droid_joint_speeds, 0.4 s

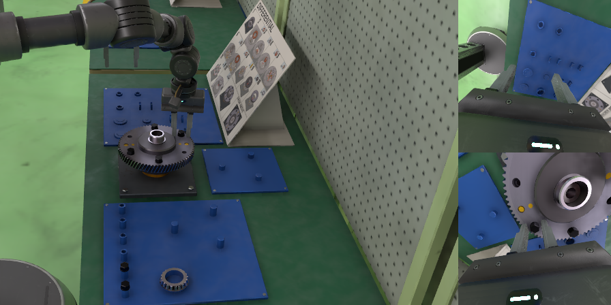R joints 96 -10 -126 63 -59 22 -96, 584 -1 101, 0 0 -100, -99 13 0, 27. L joints 103 46 -113 124 -74 0 79, 431 300 160, 0 0 -100, 100 4 0, 75. Torso joints 782. Base. Camera 396 -1419 987, 19 81 -55, 98 -17 9

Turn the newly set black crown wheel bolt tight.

[0.01, -0.01, -0.05, 0.01, 0.05, 0.02, -1.68, 0.76, -0.01, 0.00, 0.00, 0.00, 0.00, 0.00, 0.00, 0.32, 0.002, 0.000, 0.000, 0.000]
